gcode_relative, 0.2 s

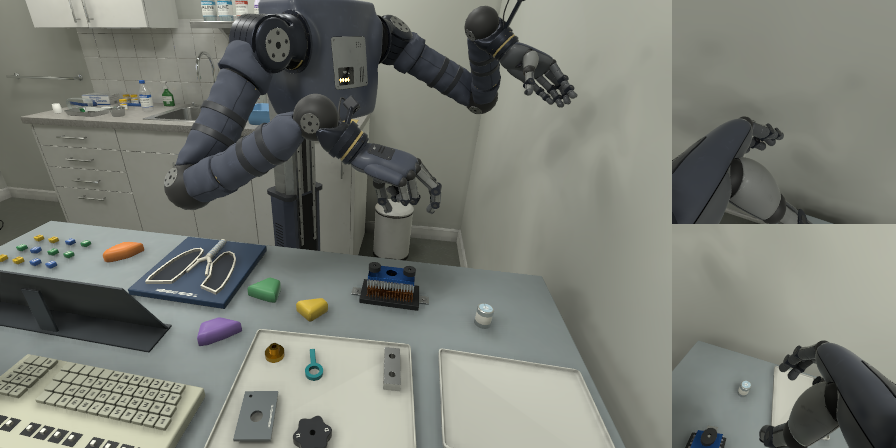R 449 -217 263, 17 32 -93, 92 29 26, 66, tips 15 6 125, 24 89 126, 6 86 125, -10 40 66, -21 39 60. L 531 182 420, 60 -45 -66, -50 -86 13, 96, tips 15 12 123, 21 -106 124, 4 -106 125, -13 -107 122, -28 -104 102. Base. Camera 758 -741 535, -60 65 -46, 73 68 0

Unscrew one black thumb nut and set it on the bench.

T1 G91 G1 X-6.2 Y22.5 Z-19.2 A-5.3 B0.6 C7.1 S59.2
T1 M100 (thumb) 0.1 1.0 0.2
T1 M100 (index) 0.1 -4.8 0.2
T1 M100 (middle) 0.0 -2.8 0.0
